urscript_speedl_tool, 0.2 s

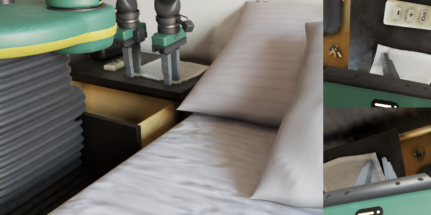R 25 398 1247, 5 100 7, -58 9 -81, 28. L -92 398 1328, 6 100 7, 57 -9 82, 28. Base. Camera 570, 0 37 93, 100 1 0

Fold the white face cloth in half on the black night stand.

speedl(in_tool([0.001, -0.014, 0.006, 0.00, 0.00, 0.00]), a=5) # right
rq_move(205) # right
speedl(in_tool([0.000, 0.013, 0.005, 0.00, 0.00, 0.00]), a=5) # left
rq_move(205) # left
set_base([0.000, 0.000, 0.00])
